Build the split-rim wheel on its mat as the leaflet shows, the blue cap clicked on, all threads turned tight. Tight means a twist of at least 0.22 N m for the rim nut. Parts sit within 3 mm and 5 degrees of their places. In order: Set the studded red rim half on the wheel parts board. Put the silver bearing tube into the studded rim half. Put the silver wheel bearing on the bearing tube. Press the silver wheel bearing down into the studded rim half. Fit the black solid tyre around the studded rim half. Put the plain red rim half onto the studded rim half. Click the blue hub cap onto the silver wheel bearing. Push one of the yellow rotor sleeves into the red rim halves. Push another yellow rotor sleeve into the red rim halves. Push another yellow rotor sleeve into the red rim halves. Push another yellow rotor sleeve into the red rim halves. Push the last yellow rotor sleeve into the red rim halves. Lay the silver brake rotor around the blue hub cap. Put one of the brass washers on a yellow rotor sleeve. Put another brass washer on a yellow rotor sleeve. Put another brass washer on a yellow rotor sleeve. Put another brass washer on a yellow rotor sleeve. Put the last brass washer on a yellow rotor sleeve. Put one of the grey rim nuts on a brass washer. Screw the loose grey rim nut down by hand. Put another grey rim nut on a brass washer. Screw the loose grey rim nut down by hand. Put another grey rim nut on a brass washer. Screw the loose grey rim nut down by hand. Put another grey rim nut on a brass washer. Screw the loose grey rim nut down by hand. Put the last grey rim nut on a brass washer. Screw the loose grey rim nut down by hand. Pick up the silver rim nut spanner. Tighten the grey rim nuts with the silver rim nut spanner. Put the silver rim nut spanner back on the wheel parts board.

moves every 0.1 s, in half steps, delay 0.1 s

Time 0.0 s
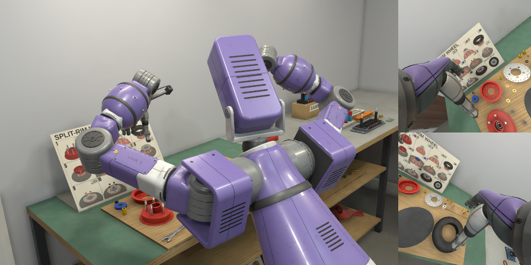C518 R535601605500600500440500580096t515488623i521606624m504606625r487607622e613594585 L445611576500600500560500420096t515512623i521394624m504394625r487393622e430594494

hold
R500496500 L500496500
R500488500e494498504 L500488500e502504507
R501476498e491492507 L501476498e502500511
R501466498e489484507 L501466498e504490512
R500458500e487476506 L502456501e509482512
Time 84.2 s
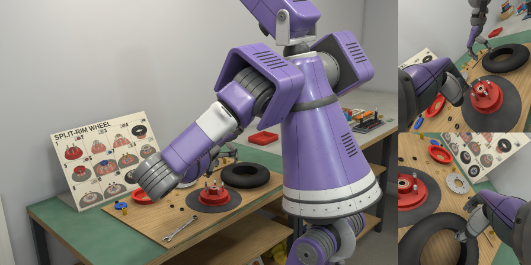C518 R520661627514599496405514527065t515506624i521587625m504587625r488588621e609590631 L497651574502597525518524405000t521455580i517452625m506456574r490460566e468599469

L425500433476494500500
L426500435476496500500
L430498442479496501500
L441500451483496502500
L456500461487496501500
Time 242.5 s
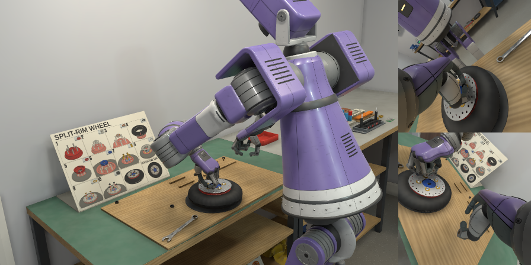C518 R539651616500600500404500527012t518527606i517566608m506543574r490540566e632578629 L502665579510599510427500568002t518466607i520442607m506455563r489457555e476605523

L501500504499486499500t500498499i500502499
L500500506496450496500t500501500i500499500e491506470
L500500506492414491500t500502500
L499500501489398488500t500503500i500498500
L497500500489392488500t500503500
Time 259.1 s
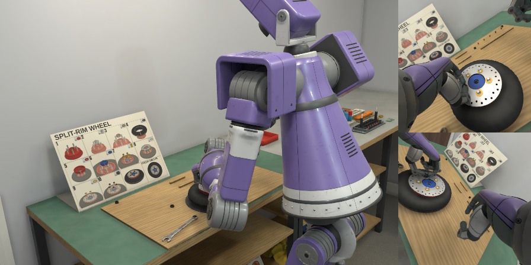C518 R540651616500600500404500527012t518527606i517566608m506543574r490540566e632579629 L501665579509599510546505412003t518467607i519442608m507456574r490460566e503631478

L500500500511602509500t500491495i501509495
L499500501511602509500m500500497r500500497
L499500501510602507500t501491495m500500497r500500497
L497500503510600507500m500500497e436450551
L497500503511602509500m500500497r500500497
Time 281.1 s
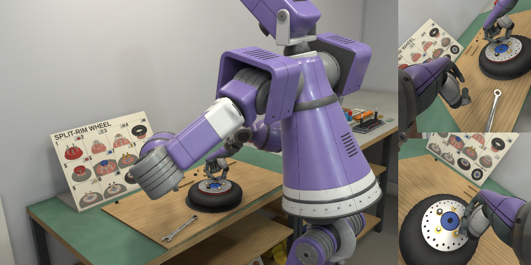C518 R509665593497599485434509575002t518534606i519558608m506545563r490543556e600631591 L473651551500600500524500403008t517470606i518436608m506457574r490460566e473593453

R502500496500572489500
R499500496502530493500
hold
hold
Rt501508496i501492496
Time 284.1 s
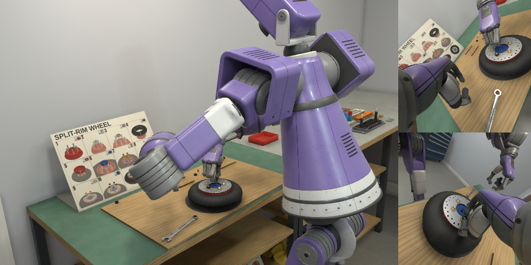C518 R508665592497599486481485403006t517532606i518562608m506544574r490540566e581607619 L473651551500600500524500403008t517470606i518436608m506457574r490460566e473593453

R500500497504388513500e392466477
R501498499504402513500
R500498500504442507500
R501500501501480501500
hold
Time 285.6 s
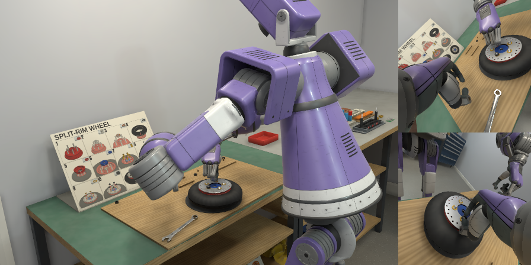C518 R507665593498599487460487409002t517534606i518559607m506544571r490540563e586606621 L473651551500600500524500403008t517470606i518436608m506457574r490460566e473593453

R503502503498602486500m500500497
R503502500498600486500m500500497r500500497e578512496
R503502497496600487500t501509495i501492496m500500497r500501497e571542467
R504502499498600489500e558564441
R504502499499602487500m500500497r500501498
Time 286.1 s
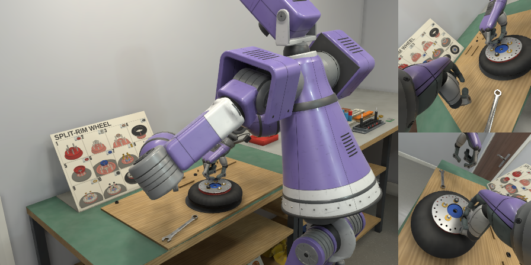C518 R508665593498599485403495477001t518534606i519558607m507544566r490541558e605613616 L473651552500600500524500403008t517470606i518436608m506457574r490460566e473593453

R501502499501602486500
R501502499498604486500m500501497r500501498
R503502497498604486500
R503500497499604484500
R500500497499606484500
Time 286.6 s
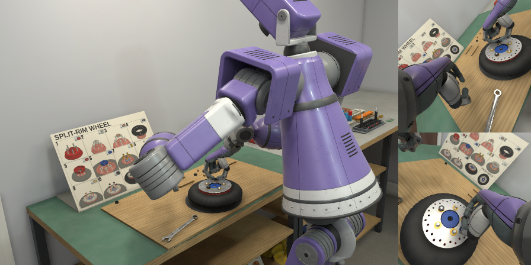C518 R509665593498599485424508564002t518534606i519558607m507545563r490542556e602628596 L473651551500600500524500403008t517470606i518436608m506457574r490460566e473593453

R500502497501600486500
R500500497500566489500
R500500497500528494500
hold
hold
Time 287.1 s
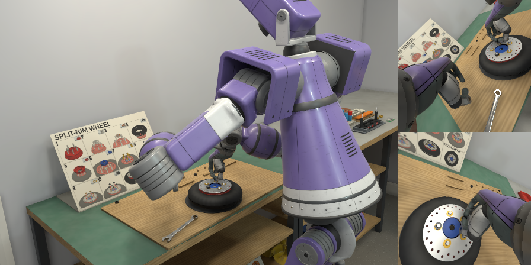C518 R509664593497599486464512592002t518534606i519558607m507545563r490542556e593633584 L473651551500600500524500403008t517470606i518436608m506457574r490460566e473593453

Rt501507496i501494497r500501500
Rt500503499i500497499r500501500
Rt500499500i500501500r500499500
Rt500498500r500499500
R499502499t500497500i500502500
Ri500502500
Rt500499500
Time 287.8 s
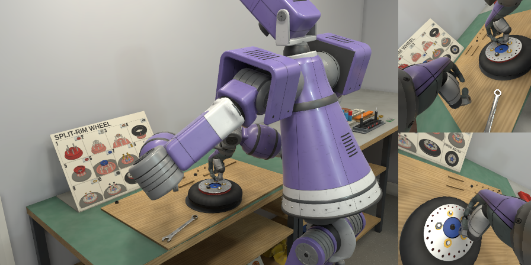C518 R509665593498599486463512592005t517532606i519560608m507545563r490542556e592633584 L473651551500600500524500403008t517470606i518436608m506457574r490460566e473593453

Ri499502500m500499504r500499503
R500500500500494500500m500498507r500499505
R499500501501458504500m500498508r500498506
R499500501502418511500m500500506r500499506e561476569
R500500503501396516500m500501505r500499505
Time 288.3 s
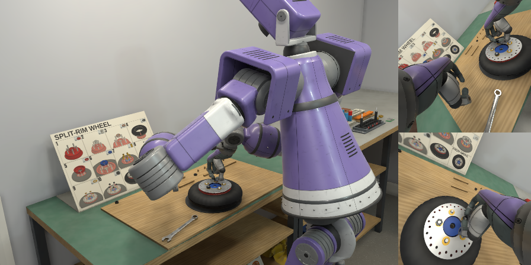C518 R508665593499599486438510578005t517532606i518562608m507543571r490540562e598631591 L473651551500600500524500403008t517470606i518436608m506457574r490460566e473593453

R500500503501390516500
R499498501502390517500r500500502
R497500500501388518500
R499500501498394515500
R498498504499398514500
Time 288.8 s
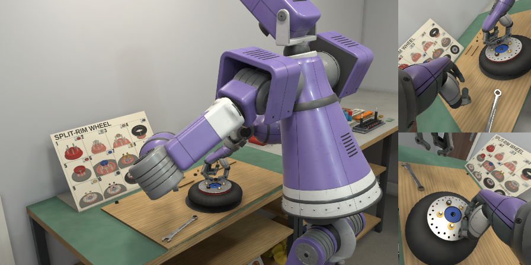C518 R508665593499599486400498490006t517532606i518562608m507544574r490540566e606616613 L473651551500600500524500403008t517470606i518436608m506457574r490460566e473593453

R497498503501402516500e458448552
R497498500501404516500
R497498500499400514500
R499498499499396514500
R499498499501390516500
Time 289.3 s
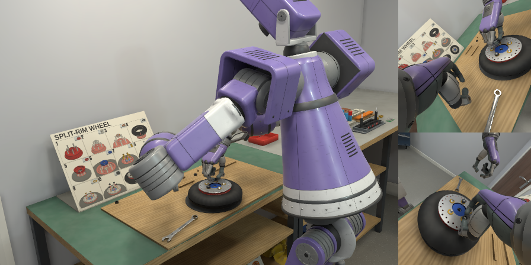C518 R508665593498599487447488416006t517532606i518562608m507544574r490540566e591608620 L473651551500600500524500403008t517470606i518436608m506457574r490460566e473593453

R499498496501390516500
R499498496502390514500
R500500497502390514500e395466477
R500498500502410511500
R501498501503454506500
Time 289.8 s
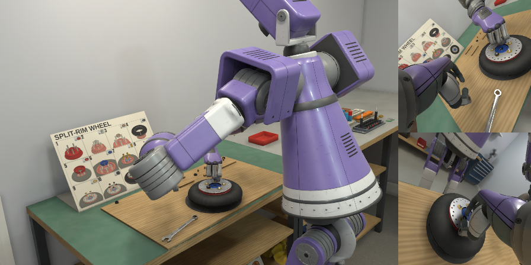C518 R508664592497599485539487409006t517532606i518562608m507544574r490540566e565602615 L473651551500600500524500403008t517470606i518436608m506457574r490460566e473593453

hold
R501502501501498499500
hold
R499500499
hold
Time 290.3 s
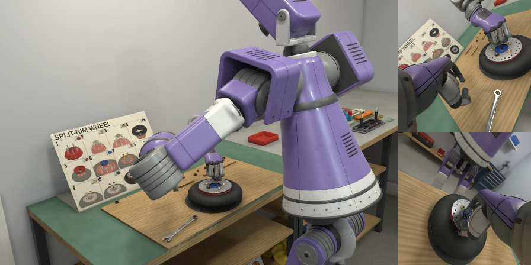C518 R508664592498599486545488412006t517532606i518562608m507544574r490540566e564601615 L473651551500600500524500403008t517470606i518436608m506457574r490460566e473593453

Rt500502500i500498500
R500500500500504500500t500505500i500495500
R500502500500510500500
R500502500500524497500i501495500
R500502500499540493500t500499499i500499499
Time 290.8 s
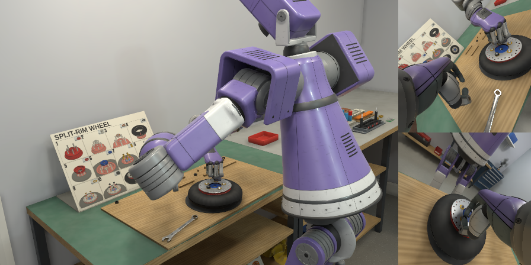C518 R508664592498599486538488408001t517535607i518559608m507544574r490540566e566602616 L473651551500600500524500403008t517470606i518436608m506457574r490460566e473593453

R500502503499566490500t501503497i501496497m500500498r500501498e557512521
R500502503498588489500t501507496i501493496m500500497r500500497
R501500504496600487500t502508496i502492496m500500497
R501502504498606486500t501509497i502491496m500500497r500500497
R503502503498606486500t501509496m500500497r500500497e598508515
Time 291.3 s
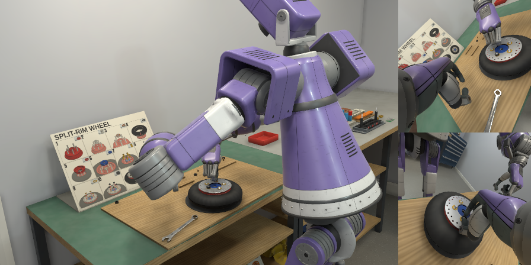C518 R507665593498599487462487409001t518535606i519558608m507544571r490540563e586607620 L473651551500600500524500403008t517470606i518436608m506457574r490460566e473593453

R503502503498604486500m500500497
R503502500496600487500m500500497r500500497e577510497
R504502499496598487500e569540469
R504502499498596489500m500500497r500501497e556556448
R503502497499598487500
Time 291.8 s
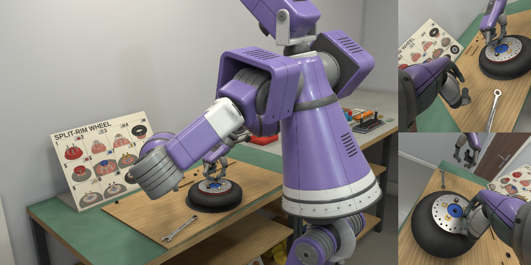C518 R508664593498599486403495475001t517535606i519558608m507544566r490541558e605613617 L473651551500600500524500403008t517470606i518436608m506457574r490460566e473593453

R503502497498602486500m500500497r500501498
R503502497498602486500
R503502497499606484500
R502502496499606484500t502509495m500501499r499501499
R502502496499606484500
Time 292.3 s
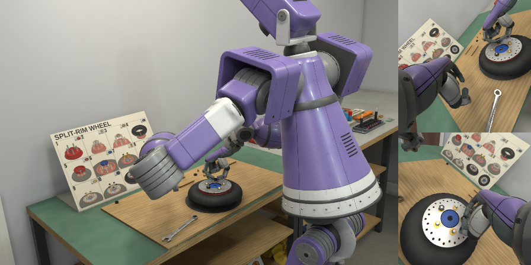C518 R509664593498599485422508562001t517535606i519558607m507544563r490542556e603628597 L473651551500600500524500403008t517470606i518436608m506457574r490460566e473593453

R502502496499604484500e425536416
R499502496500574489500e441516451
R499502496500534494500
hold
hold
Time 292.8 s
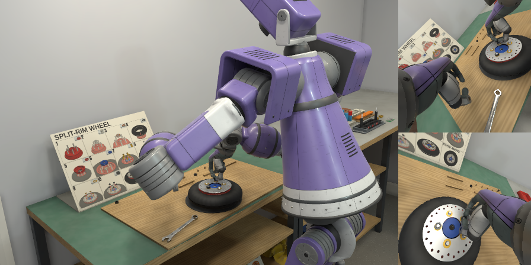C518 R509664593497599486465512593002t518534606i519558607m507545563r489542556e592632586 L473651551500600500524500403008t517470606i518436608m506457574r490460566e473593453

Ri501493497r500501500
Rt501504498i500497499
Rt500499500i499500500r500499500
Ri500501500r500499500
Rt500498500i500502500
Rt500497500i500503500
Ri500502500
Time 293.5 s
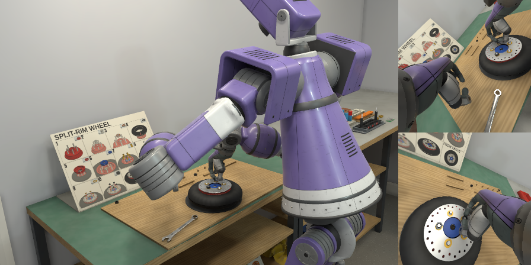C518 R509665593498599486465513593005t517533606i519560607m507545563r489542556e592632586 L473651551500600500524500403008t517470606i518436608m506457574r490460566e473593453

Rt500499500i500502500m500500502r500500502
Rm500499506r500499505
Ri499501500m500498507r500499506
R499500501500498500500m500499507r501499506
R499500501501468504500m500500506r501499505
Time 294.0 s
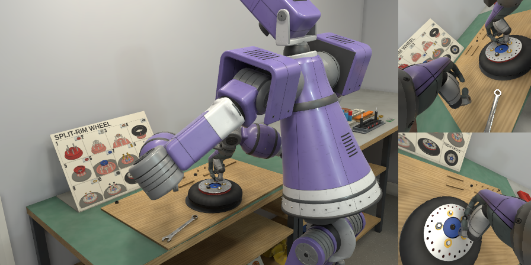C518 R509665593498599486464513592006t517532606i518562607m507543570r490541562e592632586 L473651551500600500524500403008t517470606i518436608m506457574r490460566e473593453

R499500501502426511500
R500500503502398514500r500500502e573462588
R500500503501390516500
R499500501501388516500r500500501
R499498499499390517500
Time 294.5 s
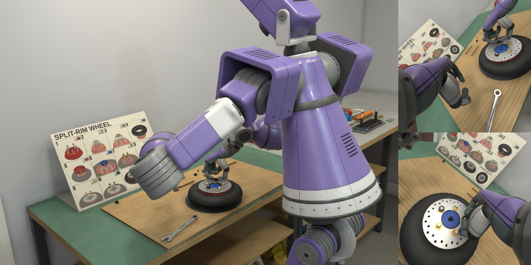C518 R508665593499599487406504535006t517532606i518562608m507544574r490541565e606623606 L473651551500600500524500403008t517470606i518436608m506457574r490460566e473593453

R500498500499392517500
R499498501501400516500
R497500503499406514500e462446554
R497500503499404514500
R497498503499402514500
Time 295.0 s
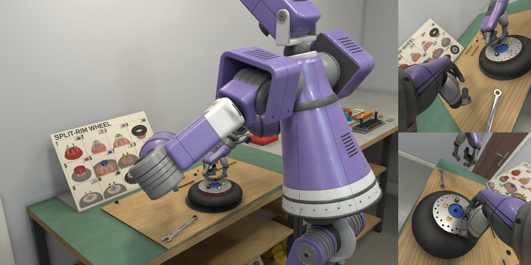C518 R508665593499599487416492447006t517532606i518562608m507544574r490540566e600608621 L473651551500600500524500403008t517470606i518436608m506457574r490460566e473593453

R497496497501398516500
R499498496501392516500
R499498496501390516500
R499498499502390514500
R500500497504388516500e391468476
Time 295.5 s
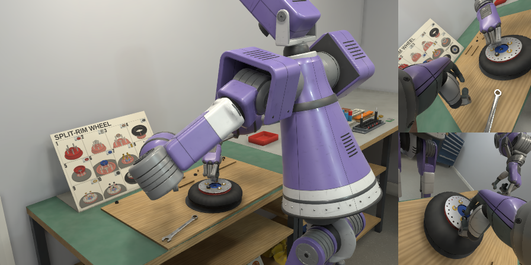C518 R508664592497599485497485401006t517532606i518562608m507544574r490540566e576605619 L473651551500600500524500403008t517470606i518436608m506457574r490460566e473593453

R501500499504400513500
R501498501504440507500
R501502501501478501500
R501502501
hold
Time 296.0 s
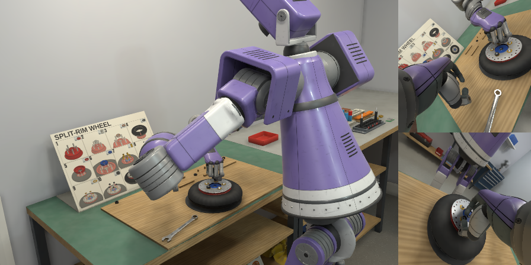C518 R508664592498599485544488411006t517532606i518562608m507544574r490540566e564601615 L473651551500600500524500403008t517470606i518436608m506457574r490460566e473593453

Rt500503500i500497500
R500500500501504499500t500505500i500495500
R500500500501510499500
R500502500500526497500i501495500
R500502500497546494500t500500499i500498499e539508519
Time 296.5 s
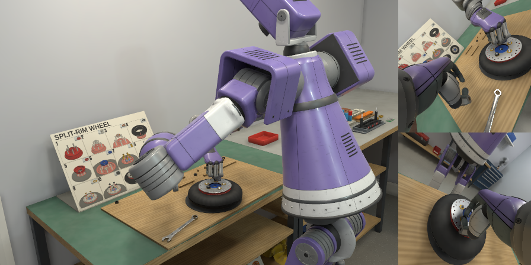C518 R508664592498599486535488407001t517535607i518559608m507544574r490540566e566602616 L473651551500600500524500403008t517470606i518436608m506457574r490460566e473593453

R500502503499570490500t501502498i501497498m500500498r500500498
R500502503499592487500t501503497i501497497m500500497r500500497
R501502504498600486500t501505498i501494498m500500497
R501502504496604487500t501506498i501494498m500500497r500500497
R503502503496602487500i501493497m500500497r500500497e594504516
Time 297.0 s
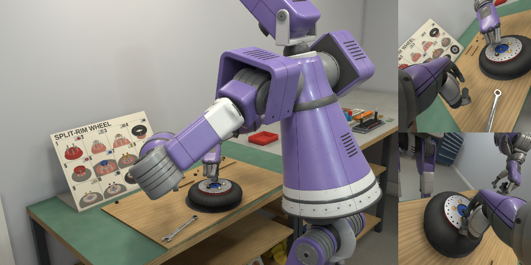C518 R507665593498599487458487410002t518534606i519558608m507544570r490540563e587606621 L473651551500600500524500403008t517470606i518436608m506457574r490460566e473593453

R503502503498604486500t501507497m500500497
R504502502498598486500t501508496i501492496m500500497r500500497e574510497
R504502499496598487500e568546462
R504502499496600487500t501509496i501491496m500500497r500501498e556566440
R504502499499602487500
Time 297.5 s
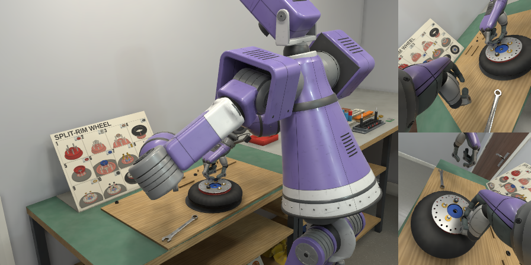C518 R508664593499599485402495479001t517534606i518558608m507544566r490541559e605613617 L473651552500600500524500403008t517470606i518436608m506457574r490460566e473593453

R503502500501604486500i502491495m500501497r500501498
R501504499498604486500
R503504497498604486500
R503502497499604484500t501509495r500501499
R502502496499602484500
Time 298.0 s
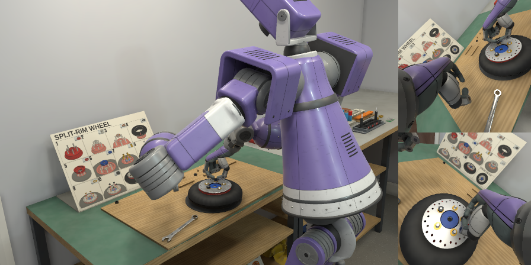C518 R509664593498599485425508565002t518534607i519558607m507545563r490542557e602628597 L473651551500600500524500403008t517470606i518436608m506457574r490460566e473593453

R502502496498598486500
R500502494499564490500
hold
R499502496501504499500
hold
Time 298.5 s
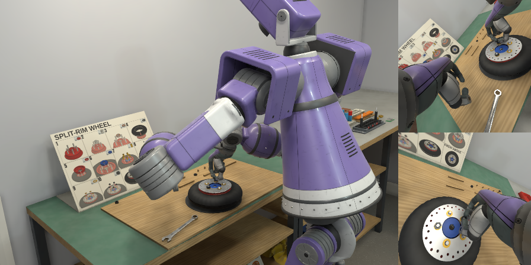C518 R509664593497599486463512592002t517534607i519558607m507545563r490543556e593633585 L473651552500600500524500403008t517470606i518436608m506457574r490460566e473593453

hold
Rt501507496i501494497
Rt500503499i500498499
R497502497t500499500i500501500
Rt500498500
Rt500497500i500502500
R500500500t500497500i500502500
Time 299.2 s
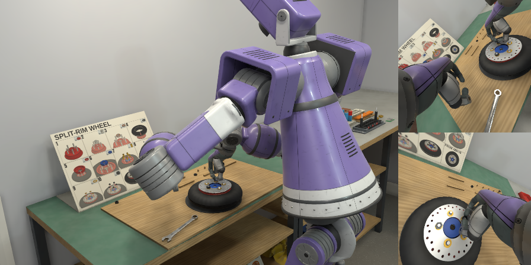C518 R509665593497599486463512592004t517533606i519559607m507545563r490543556e593633585 L473651551500600500524500403008t517470606i518436608m506457574r490460566e473593453

hold
Ri499502500m500499505r500499504
Rm500498507r500498506
Rt500501500m500498507r500497507
R500500500500492500500m499500506r500499505
R500500500500454506500r500500504
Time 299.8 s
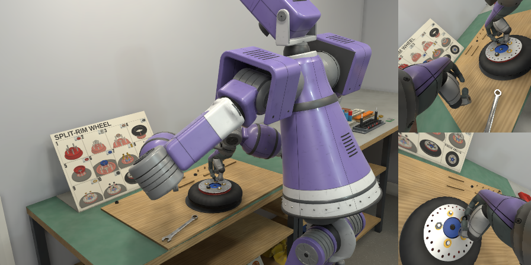C518 R509665593497599486462512592006t517531606i518562607m507543570r490540563e593633585 L473651551500600500524500403008t517470606i518436608m506457574r490460566e473593453

R500502503502414511500m500500502e564472575
R500502503502394514500m500501502
R499500501501388516500
R497498500499390517500
R499500499499392517500
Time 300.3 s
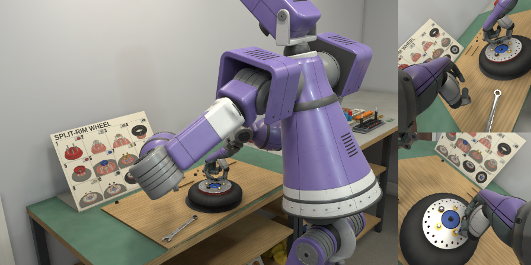C518 R508665593499599487406504535006t517532606i518562607m506544574r490540566e606622607 L473651551500600500524500403008t517470606i518436608m506457574r490460566e473593453

R499500501501398516500
R498498504499402514500e473436565
R498498504499404514500
R497496503499404514500
R497498497499404514500
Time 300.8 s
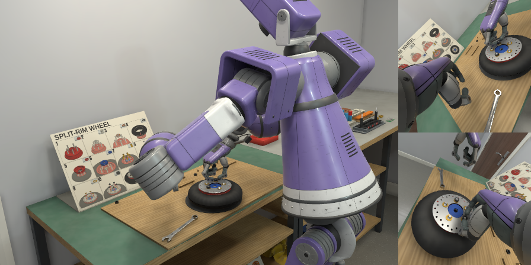C518 R508665593499599487415492447006t517532606i518562607m506544574r490540566e599608621 L473651551500600500524500403008t517470606i518436608m506457574r490460566e473593453

R497498497501398516500
R497498497501392516500
R497498497501390516500
R500500497502388514500
R500500497504390516500e396466479
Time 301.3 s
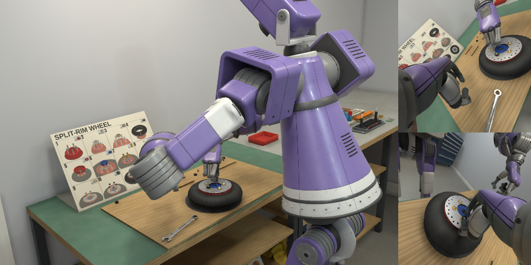C518 R508665592497599486496485401006t517532606i518562607m506544574r490540566e574605618 L473651551500600500524500403008t517470606i518436608m506457574r490460566e473593453

R500498500504410513500
R501498501503452506500
hold
R501502501501498499500
hold
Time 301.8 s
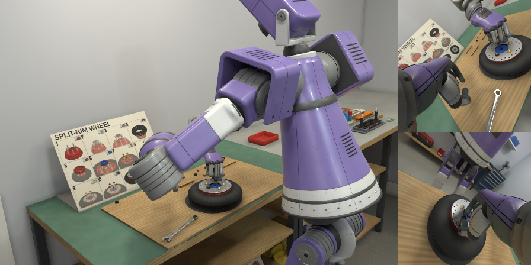C518 R508664592498599486546488412006t517532606i518562607m506544574r490540566e564601615 L473651551500600500524500403008t517470606i518436608m506457574r490460566e473593453

hold
R499500499500504500500t500505500i500495500
R500500500500510500500
R500500500500526497500
R500502500499542493500t500497500i500499500
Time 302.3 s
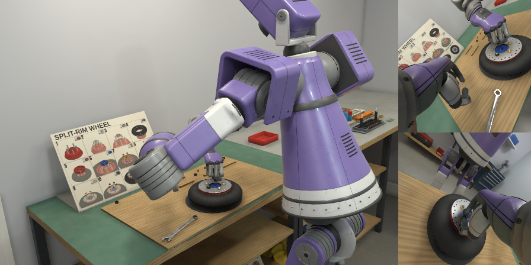C518 R508664592497599486541488410001t517535607i518559608m506544574r490540566e566602616 L473651551500600500524500403008t517470606i518436608m506457574r490460566e473593453

R501502501499568490500t501501498i501497498m500500499e559512522
R500502503499590487500t501504497i501494497m500500497r500500497
R501502504498600486500t501503498i500497498
R501502504496604487500t501504498i500496498m500500497r500500497
R503502503496602487500t501505498i501495498m500500497r500500497e597508517
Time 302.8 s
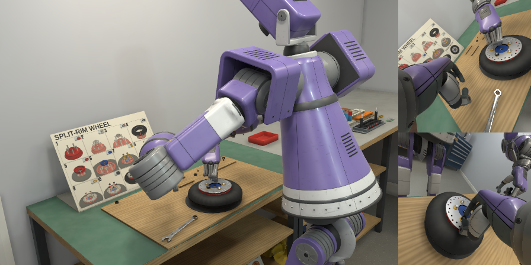C518 R507665593499599487469487406002t517534606i518559607m506544571r490540563e586606621 L473651551500600500524500403008t517470606i518436608m506457574r490460566e473593453

R503502503498604486500m500500497
R503502500498602486500t501506498i501494498m500500497r500501498e578510499
R503502500498598489500e569542466
R503502500498598489500t501507497i501493497m500500497r500501498e558564441
R504502499498604486500t502509496i502492496r500501498
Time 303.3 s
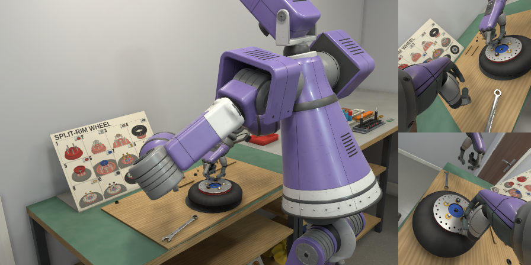C518 R508664593498599486406494468002t517534606i518558608m506544567r490541560e605613616 L473651551500600500524500403008t517470606i518436608m506457574r490460566e473593453

R504502499499604484500
R501502499499606484500t502510495i502491496m500501498r500501498
R503502497498604486500
R502502496498606486500
R502502496499604484500
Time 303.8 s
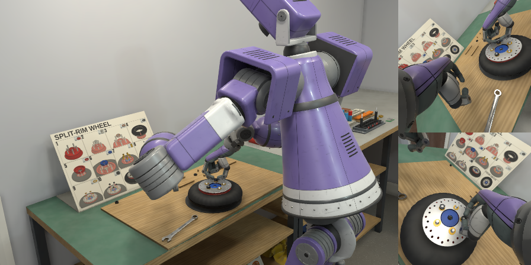C518 R509664593498599485418507557003t517534607i520558608m506545564r490543557e602628596 L473651551500600500524500403008t517470606i518436608m506457574r490460566e473593453

R502502496499598484500m500500499r499500499
R500502494500568489500
R499502496
hold
hold
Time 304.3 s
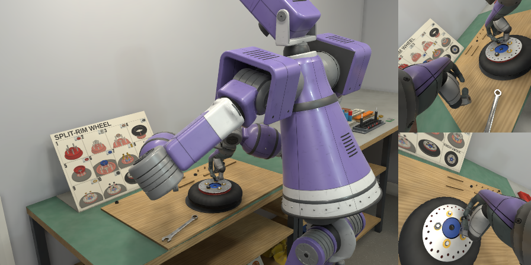C518 R509664593497599486464512592003t516534607i520558608m506545563r489543556e593633584 L473651551500600500524500403008t517470606i518436608m506457574r490460566e473593453

Rt503509495i501493497
Rt501503498i500497499
Rt500499500i500501500
hold
Rt500498500i500502500
Rt500497500i500502500
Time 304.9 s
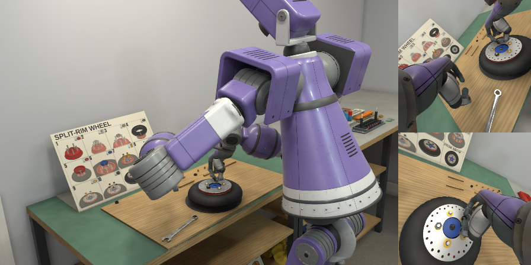C518 R509665593498599486463512592004t516533607i520559608m506545563r489543556e592633584 L473651551500600500524500403008t517470606i518436608m506457574r490460566e473593453

Rt500498500i500502500
Rm500500501r500500501
Rt501500500i499502500m500499505r500499505
Rt501501500m500498507
R500500500500496500500m500499508r501499505
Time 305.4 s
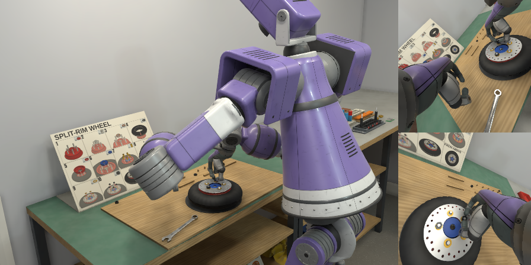C518 R509665593498599486463512592007t517531607i519562608m506544567r489542560e592633584 L473651551500600500524500403008t517470606i518436608m506457574r490460566e473593453

R499500501500460506500i499500500m500500506r501499505
R499500501501418513500
R501500504504394516500m500500502r500499503e574460592
R500500503502392517500
R499500501501390516500
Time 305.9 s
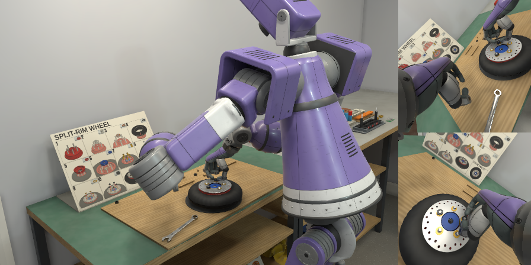C518 R508665593498599487413505549006t517532607i518562608m506543574r490540565e605626600 L473651551500600500524500403008t517470606i518436608m506457574r490460566e473593453

R497500500501388516500
R499500501501392516500
R499498501498396515500
R499498501499402514500
R497498503501402516500
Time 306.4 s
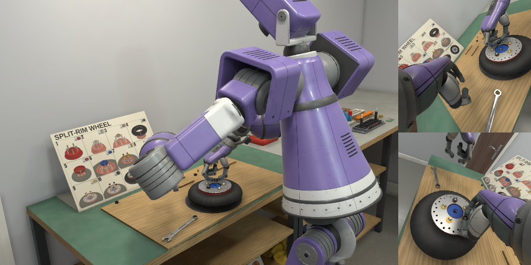C518 R508665593499599487410493456006t517532607i518562608m506543574r490540566e602611619 L473651551500600500524500403008t517470606i518436608m506457574r490460566e473593453

R497498500499402514500
R497498497499396514500
R497498497501392516500
R497498497501392516500
R500500497502390514500
